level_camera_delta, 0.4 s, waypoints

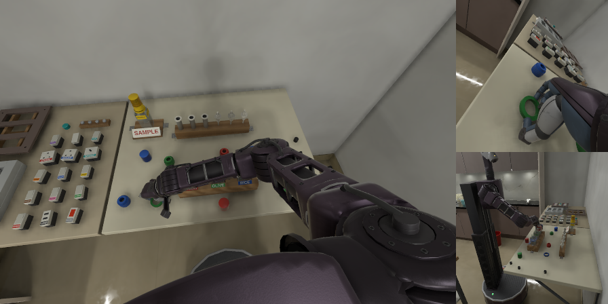R -242 663 222, 0 100 0, -98 0 19, 23, tips 13 14 90, 14 64 91, 5 37 60, -8 34 53, -17 33 48. Base. Head -19 58. Camera 660, 0 84 54, 100 0 0

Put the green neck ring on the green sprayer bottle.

R499475500500500500485t500503499i500497500m500500497r500500497l500501497 B500501500 E501500
